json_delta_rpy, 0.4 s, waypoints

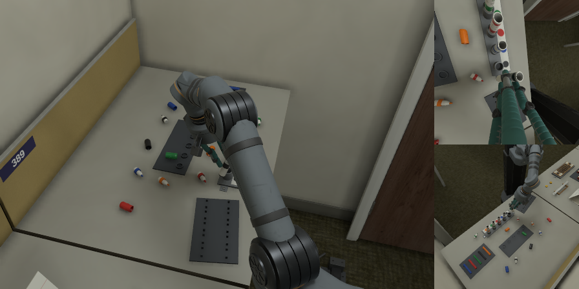R 572 -313 860, -19 -32 -93, -47 -80 37, 25. Base. Camera 71 421 1705, 44 -61 -66, -79 -61 3

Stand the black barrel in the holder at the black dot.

{"arm": {"position": {"x": 13.6, "y": -17.8, "z": 2.0}, "rotation": {"roll": -17.9, "pitch": 10.5, "yaw": -0.3}, "grip": 0.17}}
